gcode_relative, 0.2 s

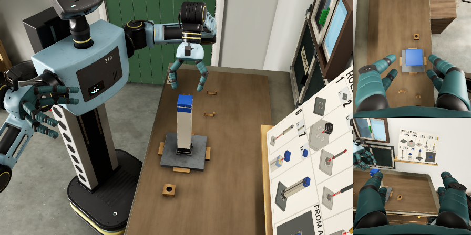R 352 -300 445, 85 49 -19, 51 -85 12, 112, tips 19 -66 131, 19 66 131, -19 66 131, -19 -66 131. L 448 77 325, 25 -44 -86, -88 -47 -1, 63, tips 18 40 131, 19 -40 131, -19 -40 132, -19 41 131. Base. Camera 919 -571 993, -44 55 -71, 79 62 -1

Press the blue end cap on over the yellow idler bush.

T1 G91 G1 X0.0 Y0.6 Z0.1
T2 G91 G1 X-5.8 Y36.6 Z-20.2 A-0.2 B-0.2 C-3.4 S63.4
